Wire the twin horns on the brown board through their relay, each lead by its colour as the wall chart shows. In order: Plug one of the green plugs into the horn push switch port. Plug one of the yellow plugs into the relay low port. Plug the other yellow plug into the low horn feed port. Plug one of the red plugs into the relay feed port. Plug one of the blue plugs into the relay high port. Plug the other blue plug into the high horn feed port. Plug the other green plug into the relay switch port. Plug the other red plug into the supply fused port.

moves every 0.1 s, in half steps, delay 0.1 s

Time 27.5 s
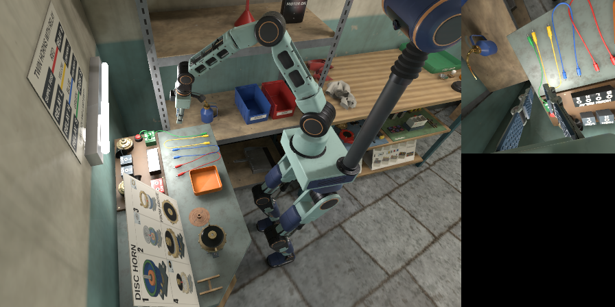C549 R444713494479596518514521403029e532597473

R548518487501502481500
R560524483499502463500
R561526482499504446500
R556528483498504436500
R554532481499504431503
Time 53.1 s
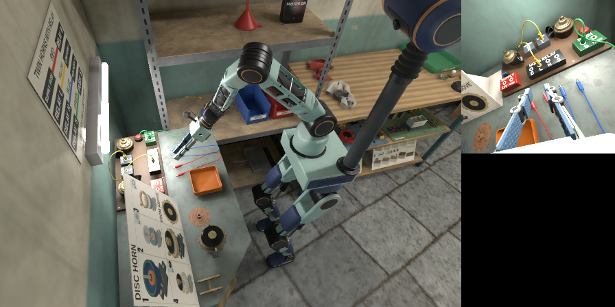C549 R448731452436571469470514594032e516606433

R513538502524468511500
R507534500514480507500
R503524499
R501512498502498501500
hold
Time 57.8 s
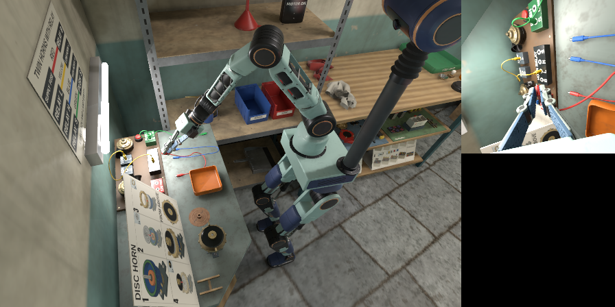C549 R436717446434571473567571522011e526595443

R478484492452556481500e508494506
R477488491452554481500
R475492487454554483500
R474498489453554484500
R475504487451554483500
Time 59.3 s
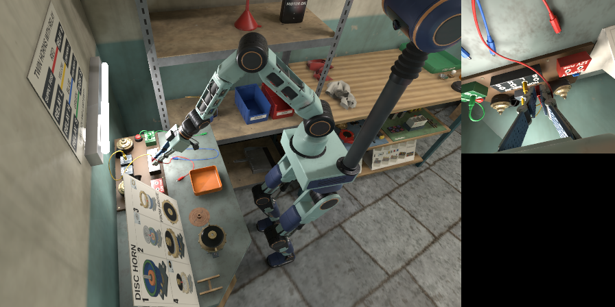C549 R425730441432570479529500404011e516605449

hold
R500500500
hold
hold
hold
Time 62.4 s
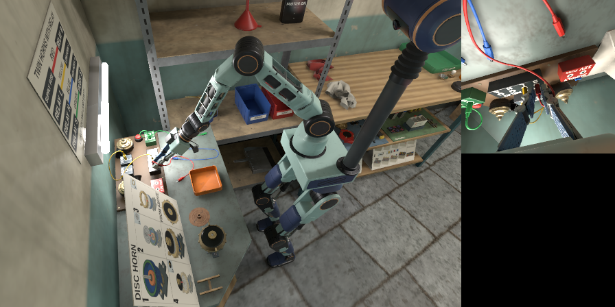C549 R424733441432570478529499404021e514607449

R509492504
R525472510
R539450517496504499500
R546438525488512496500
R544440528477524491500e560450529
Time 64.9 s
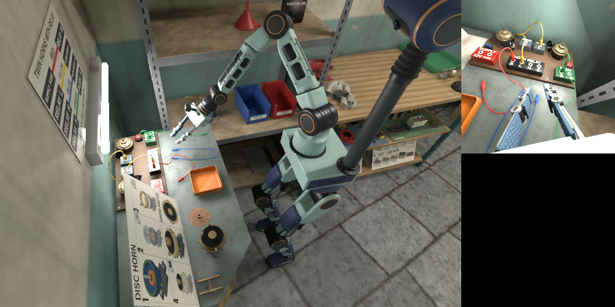C549 R443728475433571478448476582030e543609504

R503544514462542488500e498544538
R503540509472530491500
R502532504485516494500
R502522501494506498500
R500512500498502499500
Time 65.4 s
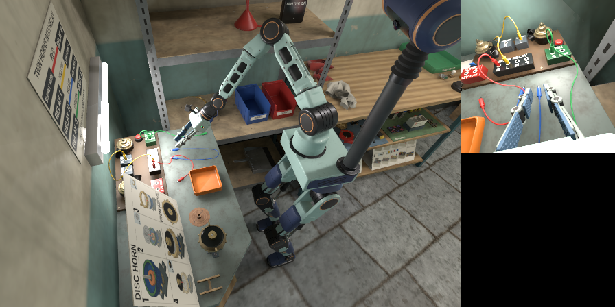C549 R444738477433571478468500595030e542618511

hold
R500502500500500500500
hold
hold
hold
R496508495500506500500
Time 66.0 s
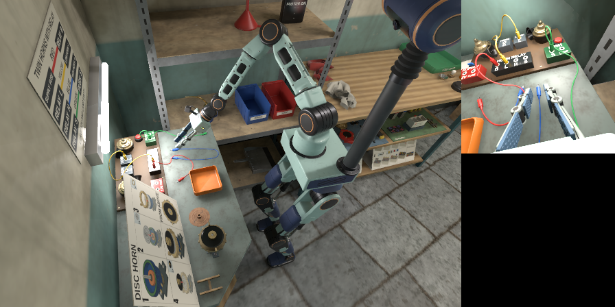C549 R444738477433571478468500595030e542619511

R491514492499512502497
R488518489499514502500
R492520494500514500495
R495524497500510500500
R495526497
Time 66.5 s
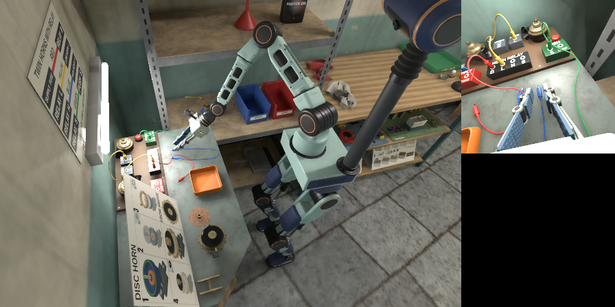C549 R442743475431571485478500598024e533619505

R497520501
R500512500
hold
hold
R500504500500500500476
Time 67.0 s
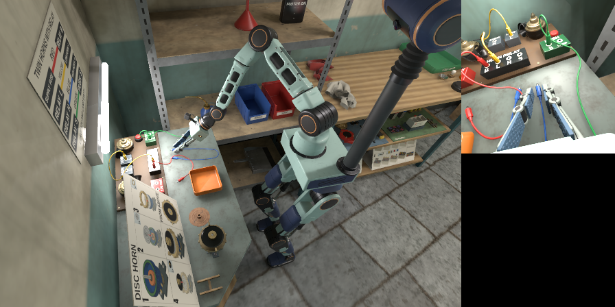C549 R441746475431571485479500598024e531621505

hold
hold
hold
R500500500
R500492500
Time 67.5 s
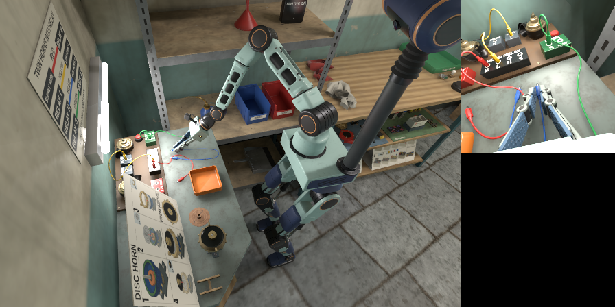C549 R441746475431570485479500598011e531622505

R500480500
R500462500
R500452500
R500468500e518478498
Re508494503
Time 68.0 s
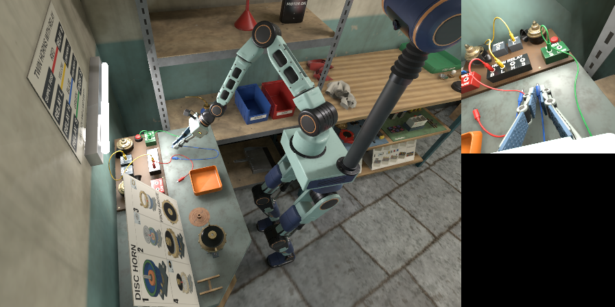C549 R441738475431571485479500598011e535615504

R500500500500500500500
R500500500
R500496500503498499500
R498484499509492501500
R497468498517482504500
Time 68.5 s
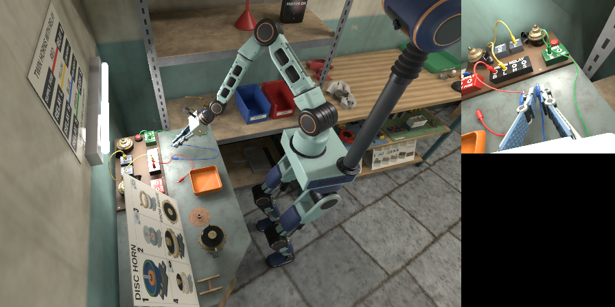C549 R441737475431571486478499598011e536613502

R495460494530470506500
R490460493539458507500
R486464488545454509500
R484466489549450510500
R483472486549448510500
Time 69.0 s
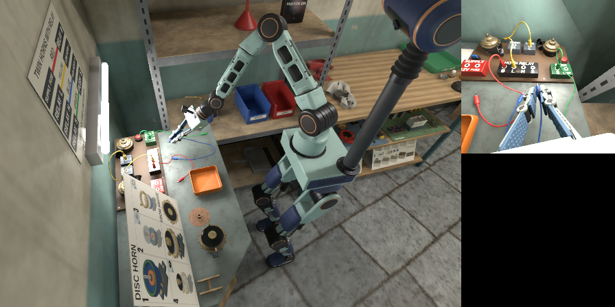C549 R439727473431571485448466579011e537604494

R483476486549448510500
R483478486550448512500
R483478486551450511500
R481480485549450510500
R481482485549450510500
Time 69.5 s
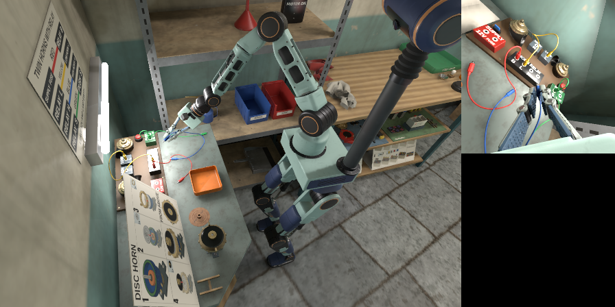C549 R434720469431571485428434522011e535600485

R483484486549450510500
R483482483548448511500
R481484482548448511500
R480488484548448511500e486492461
R478488482551448511500e485494458
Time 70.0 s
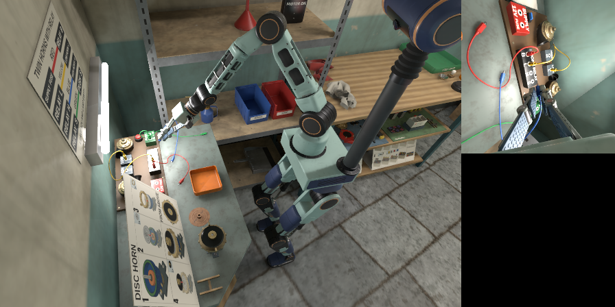C549 R429716465431571483441432456011e532598476

R479490481551450511500
R478496482550450512500
R476502479550448512500
R478512480548450511500
R481520485548452511500
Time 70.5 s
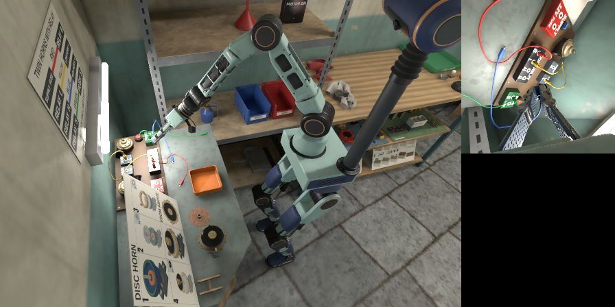C549 R423715459431571483482461410011e526598466

R486532488548452511500
R488540492546452510500
R493540495538460509500
R498540499527472507500
R500534500517484504500
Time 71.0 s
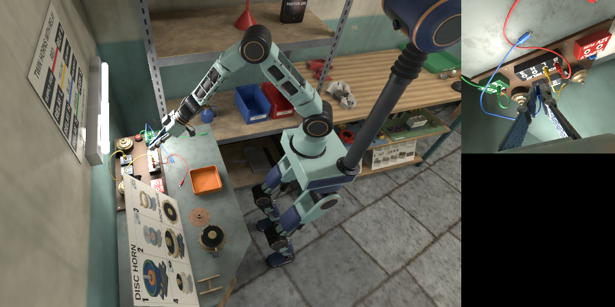C549 R420725457432571482524499403011e518604457

R498526499
R500516500
R500508500500500500500
hold
hold
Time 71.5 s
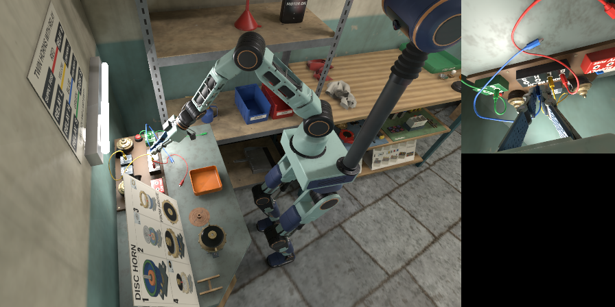C549 R420730457432571483529504404011e515607456

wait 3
R499500497
R501500496
R501504496
R499510497
R501514498
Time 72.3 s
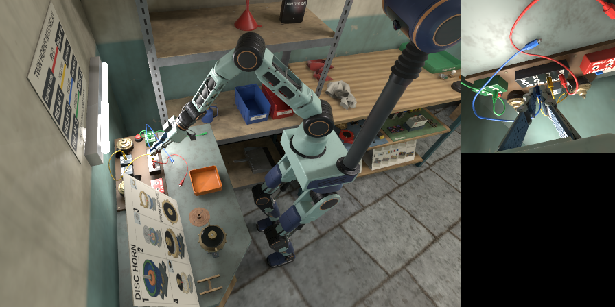C549 R420731456432571483529504404011e514608455

R500512500
R502510501499500502500
R502512501
R502514501
R502516501
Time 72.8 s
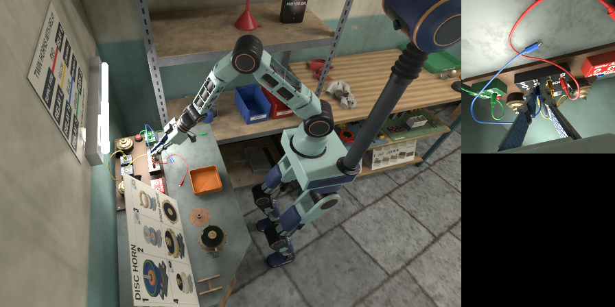C549 R420733456431570482529504404011e513609455

R502518501
R503520499
R504522501501500496500
R504524501
R504524501
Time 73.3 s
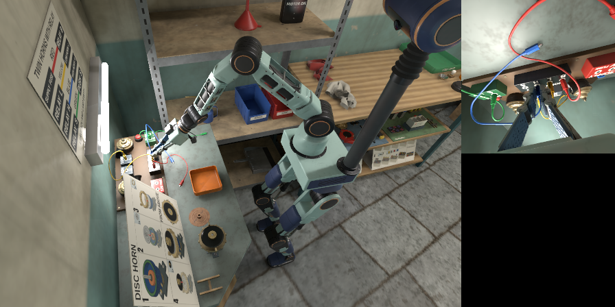C549 R420734456430569482529504404011e512610455

hold
hold
R502510501
R500504500
R498498499
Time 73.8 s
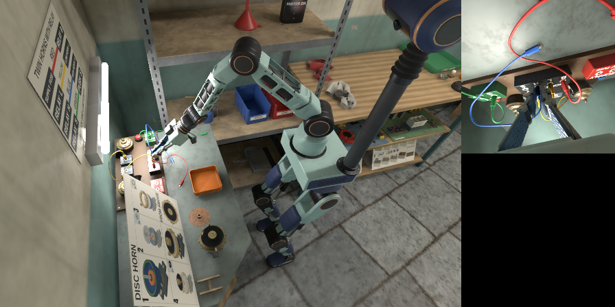C549 R420734456431570482529504404011e512610455

R498494499
hold
R498494499
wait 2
R498494499499500502510
hold
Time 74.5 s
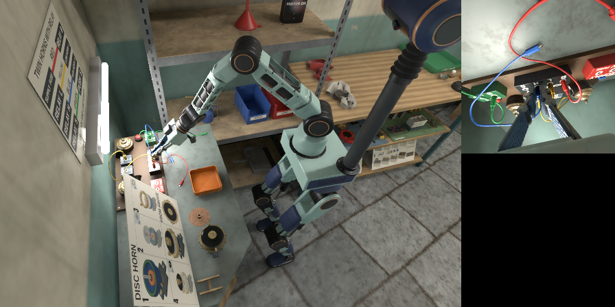C549 R420734456432571482529504404011e513610455

hold
R503504502
R512492504
R527470507
R541452511501506498500
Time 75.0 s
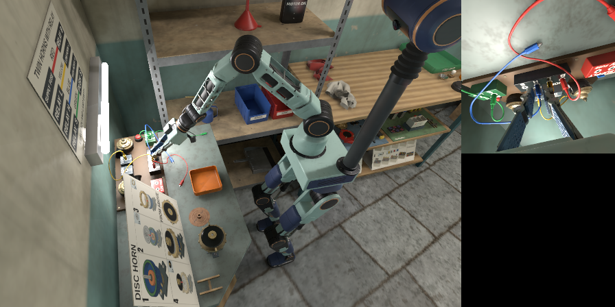C549 R421732456432571482529503404021e516606456

R550444512503518492500
R548450509506536485503
R535462505507554476500
R524482500503564468505
R518494503496570463500
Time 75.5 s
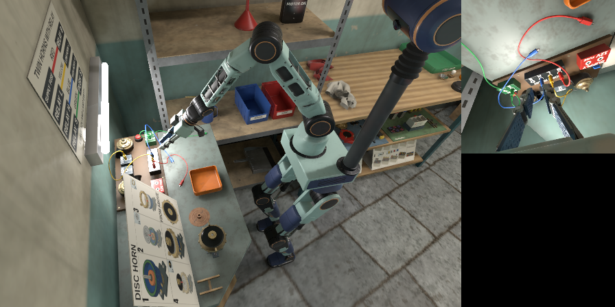C549 R432719459440580505499505400026e528594444

R514504505490570462500
R506514502485568463500
R501522503476564464504
R498524503469562467500
R498524506462560467500
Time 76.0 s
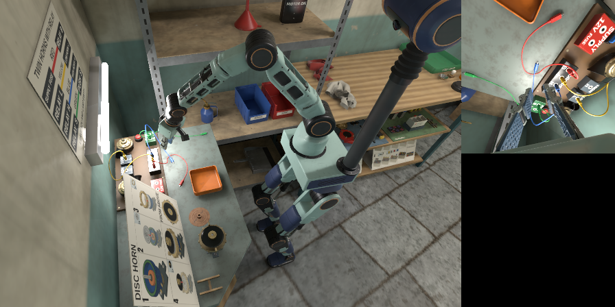C549 R435722459480596518441503419031e517604448

R497524508457554468500
R498528511451548469500e450584587
R499532512447542468500e453604599
R499538512448526469500
R498542511452506474500
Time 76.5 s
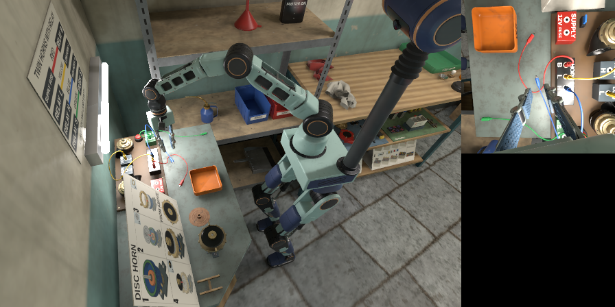C549 R434729461512597477412500453031e504629469

R498540506464492482500
R501536506480490491500
R502526501491494496500
R502514501
hold
